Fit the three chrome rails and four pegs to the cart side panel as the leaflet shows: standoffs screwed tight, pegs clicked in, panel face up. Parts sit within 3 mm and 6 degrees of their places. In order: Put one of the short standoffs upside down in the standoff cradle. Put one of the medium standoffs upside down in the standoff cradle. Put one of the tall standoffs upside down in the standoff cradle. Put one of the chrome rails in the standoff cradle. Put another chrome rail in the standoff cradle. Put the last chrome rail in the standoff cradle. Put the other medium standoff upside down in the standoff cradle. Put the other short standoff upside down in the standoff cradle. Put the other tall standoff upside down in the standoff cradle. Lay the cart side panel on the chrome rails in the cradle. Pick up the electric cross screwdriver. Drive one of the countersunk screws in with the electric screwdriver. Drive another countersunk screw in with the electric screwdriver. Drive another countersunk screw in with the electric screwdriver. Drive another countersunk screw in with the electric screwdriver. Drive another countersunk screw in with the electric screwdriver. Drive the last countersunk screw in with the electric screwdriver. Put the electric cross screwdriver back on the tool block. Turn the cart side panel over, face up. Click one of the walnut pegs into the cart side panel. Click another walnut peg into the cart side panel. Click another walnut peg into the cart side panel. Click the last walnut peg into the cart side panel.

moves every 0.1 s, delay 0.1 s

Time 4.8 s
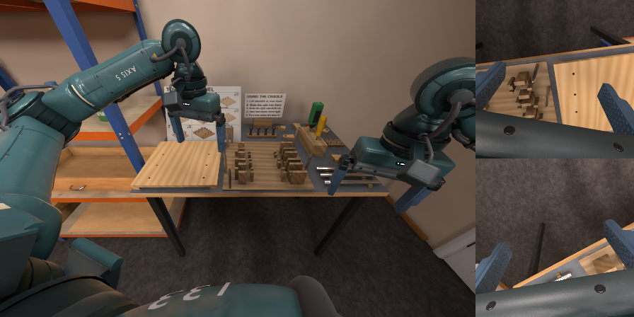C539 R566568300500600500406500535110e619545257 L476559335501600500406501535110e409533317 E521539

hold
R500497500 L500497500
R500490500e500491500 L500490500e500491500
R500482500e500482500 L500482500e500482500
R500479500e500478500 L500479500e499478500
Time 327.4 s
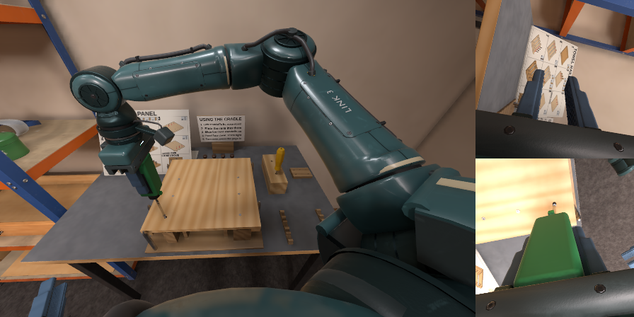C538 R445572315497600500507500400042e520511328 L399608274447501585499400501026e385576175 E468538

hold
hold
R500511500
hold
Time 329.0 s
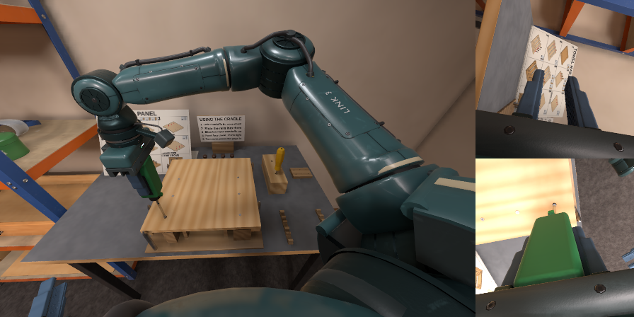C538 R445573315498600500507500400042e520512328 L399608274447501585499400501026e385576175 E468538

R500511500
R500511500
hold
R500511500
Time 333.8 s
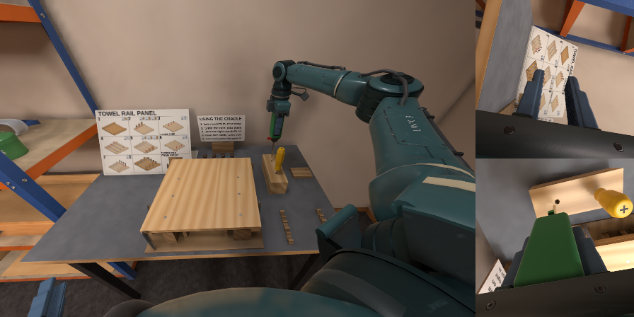C538 R538579396499600500507500400042e576527331 L400608274447501585499400501026e385576174 E468538

R500504496500501500500
R501510494
R501516495
R501519498
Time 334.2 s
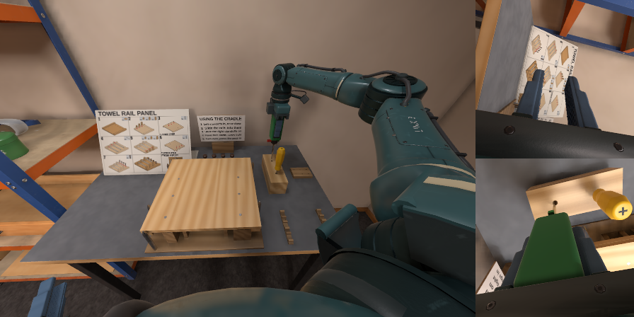C538 R539583395499600500506500400042e578529331 L400608274447501585499400501026e385576174 E468538

R500525499
R499530499
R499529499
R499524499
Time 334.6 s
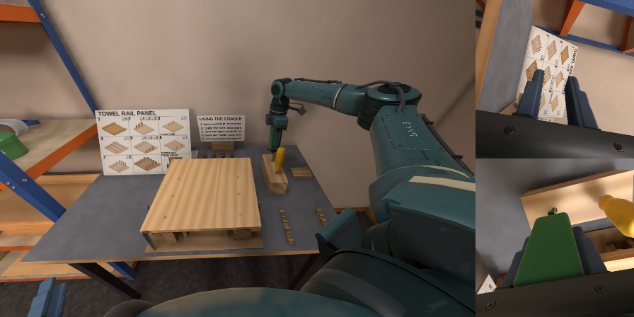C538 R539595394500600500506500400042e579533331 L400608274447501585499400501026e385576174 E468538

R499514499
hold
hold
R499500500500500501520
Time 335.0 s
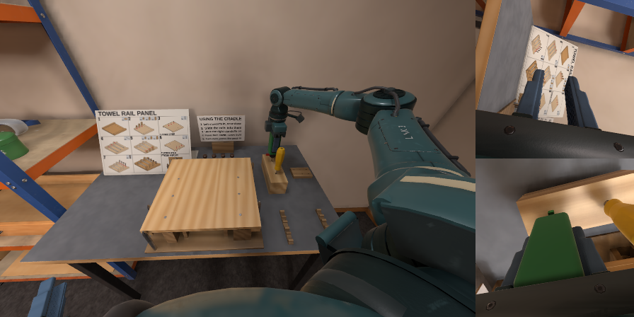C538 R539599394500600500506500400042e579534331 L400608274447501585499400501026e385576174 E468538

hold
hold
hold
R501498500
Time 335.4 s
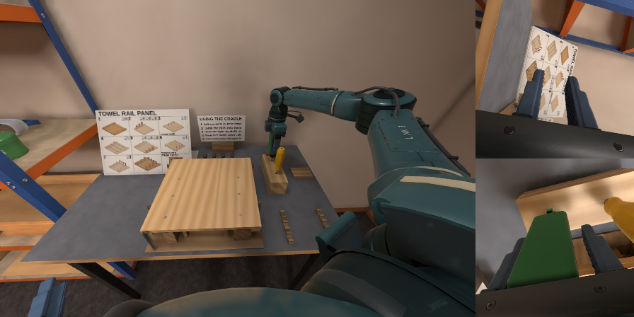C538 R538599394499600500506500400062e579535331 L400608274447501585499400501026e385576174 E468538

R500484500e500492499
R500468500e500487499
R500455500e500482497
R500449500e498483498
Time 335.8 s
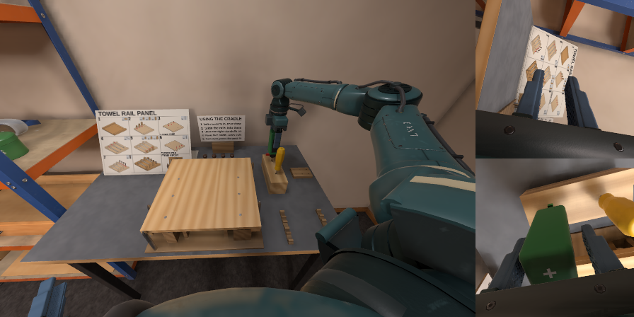C538 R539587394498600500506500400062e579530331 L400608274447501585499400501026e385576175 E468538

R500454501e496485499
R500465500
R500481500
hold
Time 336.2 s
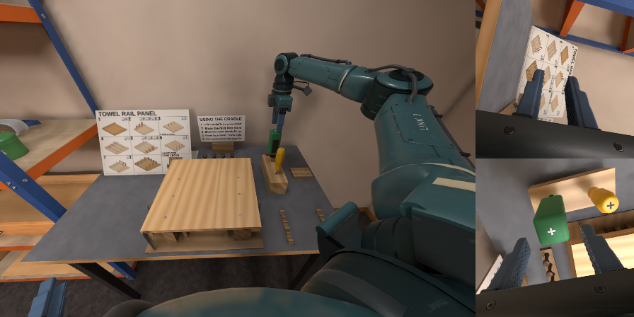C538 R539572394498600500506500400062e578525330 L400608274447501585499400501026e385576175 E468538

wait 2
R500500500
hold
B494497496
B483492489
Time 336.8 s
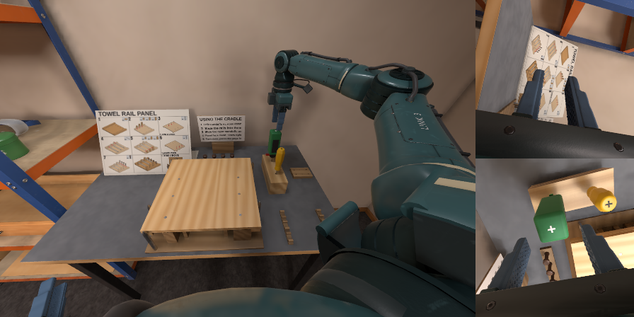C538 R539572394499600500506500400062e579525330 L400608274447501585499400501026e386576174 E468538

B471485481
B461480474
B453476468
B447473464
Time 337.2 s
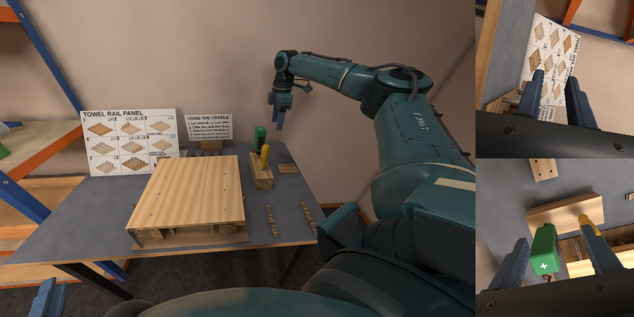C538 R539572394499600500506500400062e582525328 L400608274447501585499400501026e388576174 E468538

B443471462
B443471462
B445473463
B449475466
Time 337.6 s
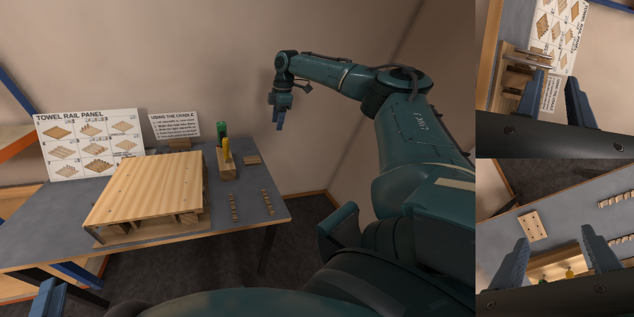C538 R539572394498600500506500400062e582525328 L399608274447501585500400501026e387576175 E468538

B456478471
B466482477
B476487483
B488493491
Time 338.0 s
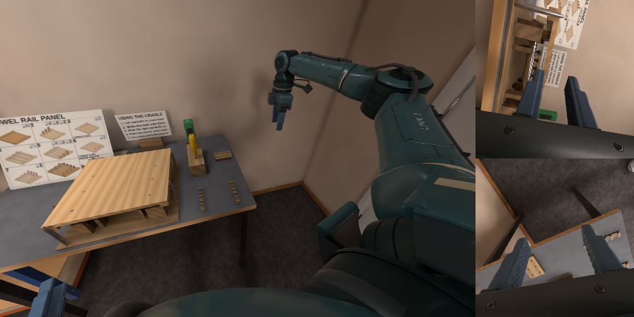C538 R538572394498600500506500400062e579525330 L399608274447501585500400501026e386576175 E468538

hold
hold
hold
hold
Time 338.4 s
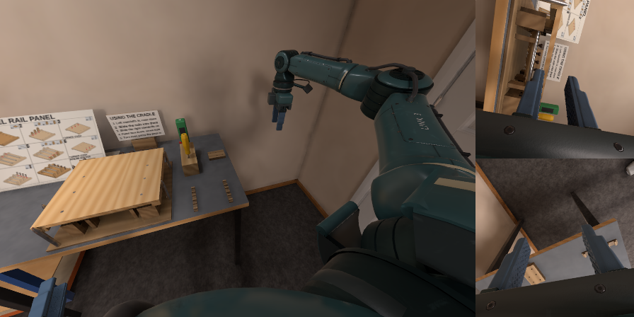C538 R539572394499600500506500400062e578525330 L400608274447502585499400501026e386576174 E468538

hold
hold
hold
E511500
E536500
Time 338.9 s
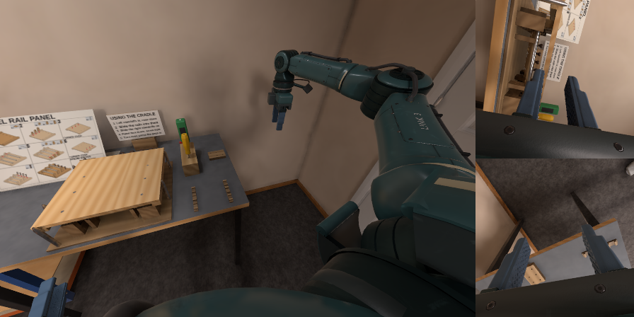C538 R539572394499600500506500400062e578525330 L400608274447501585499400501026e385576175 E468538

E569500
E595500
E605500
E592500
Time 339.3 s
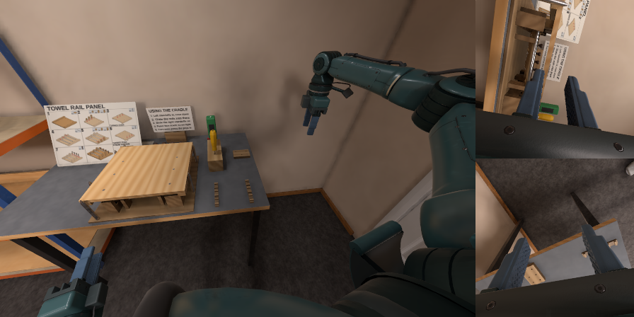C538 R584572377499600500478500402062e604525305 L417608301473501596500400501026e376576209 E484538

E562500
hold
hold
hold
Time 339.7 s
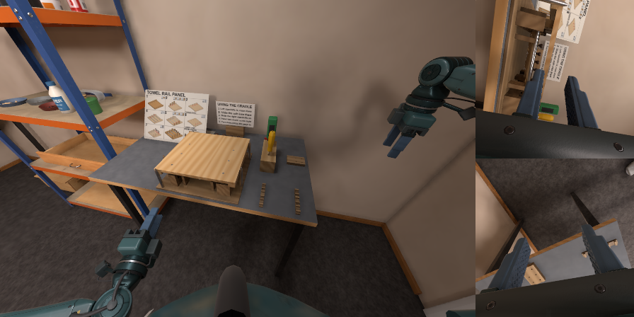C538 R621572350499600501453500412062e621525275 L440608320500501600500400501026e376576243 E500538

hold
hold
hold
R486492504507497501482 L508501514500503500500
R472484508514494503500 L516501530500506500500
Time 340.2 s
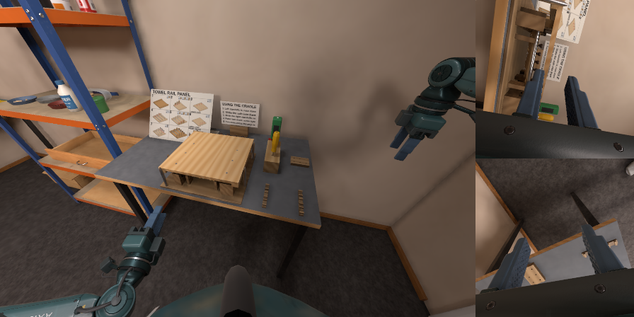C538 R620571349498600504454503411059e622525273 L442608323502501600500400501026e376577245 E500538

R459477512522491505500 L522502543501510500500
R452473514527488506500 L526503548501513500500
R448469515531487507500 L526502547500513500500
R446467515533486507500e512506476 L522501541500511500500e512504524
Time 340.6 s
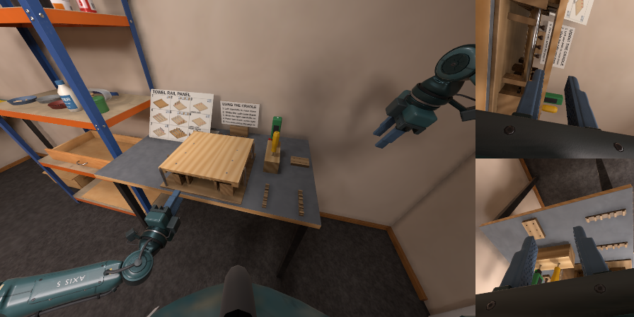C538 R601560355488591539466533412044e628527263 L452609342518500598500400500026e381581254 E500538

R445467514535486506500e510506479 L516501532500507500500e511503521
R445468513536486504500 L511502524
R445471512536486502500 L505501513
R444475510535487499500 L501500504500501500500
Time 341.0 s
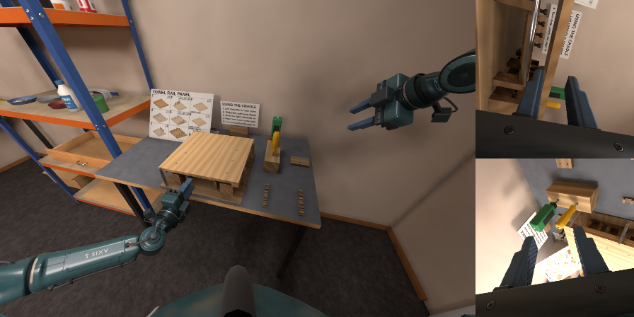C538 R578546360472560575480572434044e631530256 L457609353524500597500400500026e385582261 E500538

R446483505532489497500 L500500500
R449491502529490496500
R454498500526491495500
R456504497523492493500e495519518
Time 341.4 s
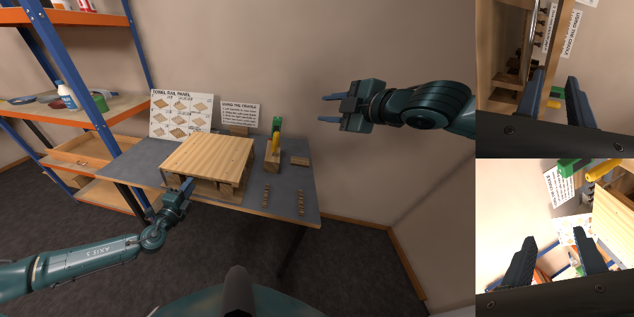C538 R557542361463527589492595468044e630533260 L457609353525500597500400500026e385582261 E500538

R458509495522494492500e493528522
R460517494521495492500e490533523 Le500500500
R459524492521496491500e486538524
R460531490519499491500
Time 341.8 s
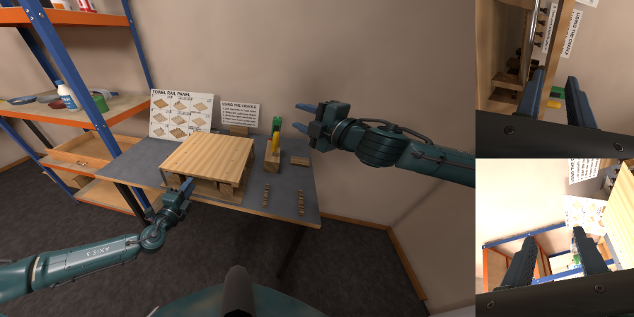C538 R539549359458505591506600498044e626547269 L457609353525500597500400500026e385582261 E500538

R463536488516502492500
R467540487513505494500
R469542487509508496500
R470544488505511500500
